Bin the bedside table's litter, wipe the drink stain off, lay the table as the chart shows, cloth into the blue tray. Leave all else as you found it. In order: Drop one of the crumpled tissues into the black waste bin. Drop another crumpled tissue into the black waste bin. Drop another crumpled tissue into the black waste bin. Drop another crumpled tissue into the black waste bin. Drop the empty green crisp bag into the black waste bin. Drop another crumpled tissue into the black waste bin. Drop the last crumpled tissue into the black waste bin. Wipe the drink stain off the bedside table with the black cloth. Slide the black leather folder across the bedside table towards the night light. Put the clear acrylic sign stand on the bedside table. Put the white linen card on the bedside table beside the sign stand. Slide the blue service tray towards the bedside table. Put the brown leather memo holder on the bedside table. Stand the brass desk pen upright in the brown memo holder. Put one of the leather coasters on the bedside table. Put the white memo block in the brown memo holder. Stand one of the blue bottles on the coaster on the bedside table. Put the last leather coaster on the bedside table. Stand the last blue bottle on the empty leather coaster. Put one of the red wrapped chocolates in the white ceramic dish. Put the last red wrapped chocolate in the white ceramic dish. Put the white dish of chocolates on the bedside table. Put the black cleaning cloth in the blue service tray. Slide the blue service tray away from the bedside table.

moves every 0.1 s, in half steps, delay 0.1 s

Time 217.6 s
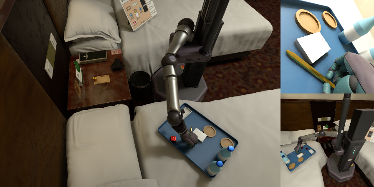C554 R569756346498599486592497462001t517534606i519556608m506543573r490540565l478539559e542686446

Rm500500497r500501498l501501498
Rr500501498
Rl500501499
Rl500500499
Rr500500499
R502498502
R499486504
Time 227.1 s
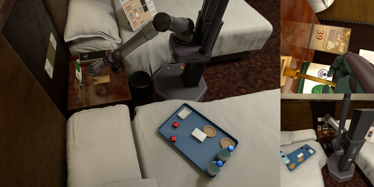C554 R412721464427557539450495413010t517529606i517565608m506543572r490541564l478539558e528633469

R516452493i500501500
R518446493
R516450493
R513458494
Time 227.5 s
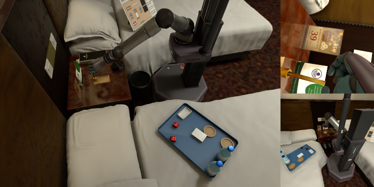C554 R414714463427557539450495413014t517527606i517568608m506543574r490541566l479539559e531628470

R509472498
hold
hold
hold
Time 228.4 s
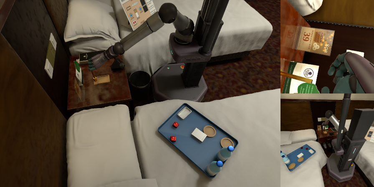C554 R417705461428557538450495414018t517524607i517571608m506543574r490541566l479539559e536622472

R613498444493492484500t498476516i499521515
R624512438493492484500t500481511
R626520437491492482500i500505501
R626522437491494482500t500496501
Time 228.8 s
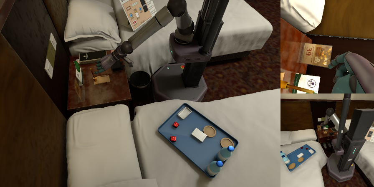C554 R434705452431564533453495412057t515497624i515595625m506543574r490541566l479539559e546614473

R626522439491494482500i500502500
R626522437491492482500
R626522437491492482500
R626522437491490482500
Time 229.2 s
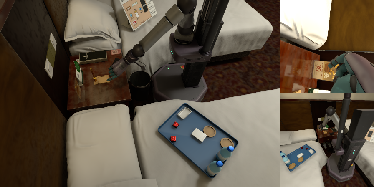C554 R455709441436572527457495410060t515496625i515598625m506543574r490541566l479539559e558610472

R628522437493490482500
R628522437493490482500
R626522437493490482500
R626522437493488482500
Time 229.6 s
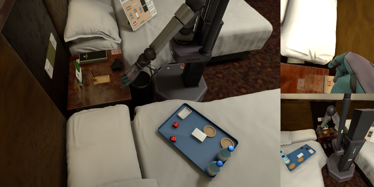C554 R477713430443579520461496408060t515496625i515598625m506543574r490541566l479539559e568607473

R626522437494488480500
R626522437496486481500
R624522438496486481500
R626522439496486481500
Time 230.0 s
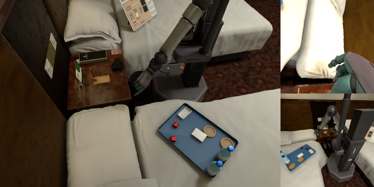C554 R498717419450586514468496405060t515496625i515598625m506543574r490541566l479539559e576606473

R626522439496486481500
R626522437496486481500
R624522436496484481500
R624524436496486481500
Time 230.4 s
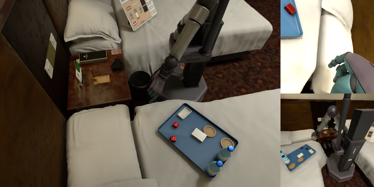C554 R519721408459591508475497403060t515496625i515598625m506543574r490541566l479539559e583606473

R624522436496486481500
R627522435496486481500
R624522436496486481500
R624524436497488481500
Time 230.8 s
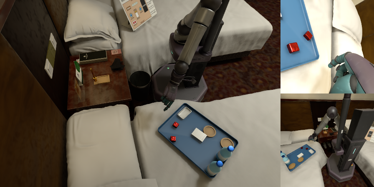C554 R540725397468595503483497402060t515496625i515598625m506543574r490541566l479539559e587608472

R624524436497488481500
R627522435497488481500
R625522434497488481500
R624522436498488479500
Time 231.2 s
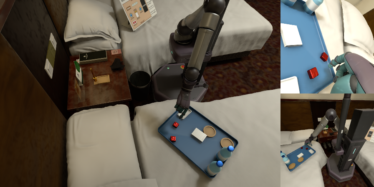C554 R561730386478598500489497401060t515496625i515598625m506543574r490541566l479539559e592611468

R624524436500490480500
R624524436500490480500
R625524434499490482500
R622524436497488481500
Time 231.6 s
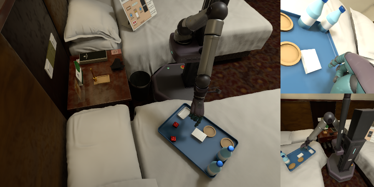C554 R582734375490599499495498400060t515496625i515598625m506543574r490541566l479539559e596617464

R618530439497490481500
R604538445499490484500
R572550463498494487500
R540554481
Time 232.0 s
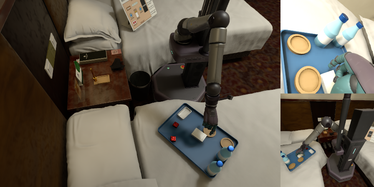C554 R601740365499600498501498400060t515496625i515598625m506543574r490541566l479539559e599625458

R513540494
hold
hold
hold
